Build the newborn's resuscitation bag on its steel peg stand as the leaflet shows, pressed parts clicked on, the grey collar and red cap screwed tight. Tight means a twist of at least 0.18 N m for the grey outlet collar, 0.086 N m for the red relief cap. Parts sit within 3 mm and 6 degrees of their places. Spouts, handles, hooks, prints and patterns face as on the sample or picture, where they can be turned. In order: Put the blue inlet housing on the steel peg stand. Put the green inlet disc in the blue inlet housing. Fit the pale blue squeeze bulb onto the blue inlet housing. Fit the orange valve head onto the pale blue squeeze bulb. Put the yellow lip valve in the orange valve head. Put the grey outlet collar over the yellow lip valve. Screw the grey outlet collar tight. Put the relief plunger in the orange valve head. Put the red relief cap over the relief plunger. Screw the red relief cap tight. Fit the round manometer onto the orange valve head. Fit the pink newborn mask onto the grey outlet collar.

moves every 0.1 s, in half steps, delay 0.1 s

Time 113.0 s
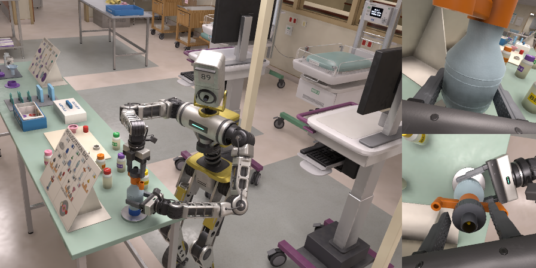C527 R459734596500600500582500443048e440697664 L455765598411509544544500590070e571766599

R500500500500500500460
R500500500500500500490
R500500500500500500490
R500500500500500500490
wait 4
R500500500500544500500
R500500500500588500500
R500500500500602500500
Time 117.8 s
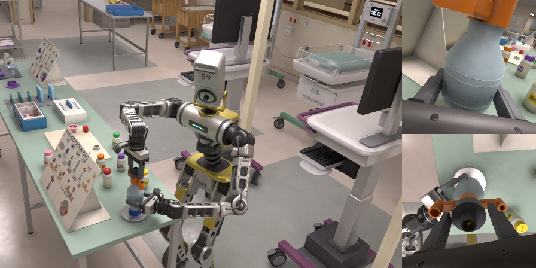C527 R459734596500600500417500555059e440695664 L455765598410509544544500590070e571766599

R500500500500396500500
R500500500500398500500
R500500500500398500500
R500500500500398500500
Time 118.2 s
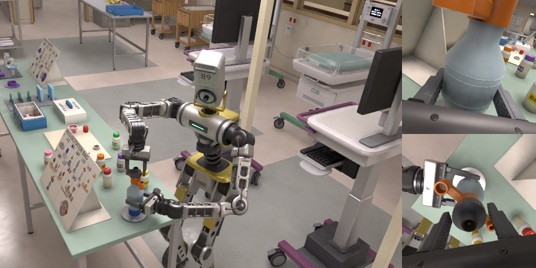C527 R459734596500600500402500480059e440695664 L455765598411509544544500590070e571766599

R500500500500398500500
R500500500500396500500
R500500500500396500500
R500500500500398500500
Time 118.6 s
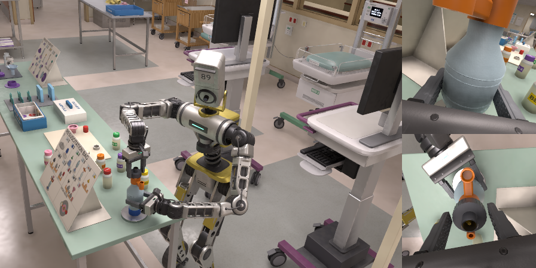C527 R459734596500600500454500411059e440696664 L455765598411509544544500590070e571766599

R500500500500398500500
R500500500500398500500
R500500500500398500500
R500500500500396500500
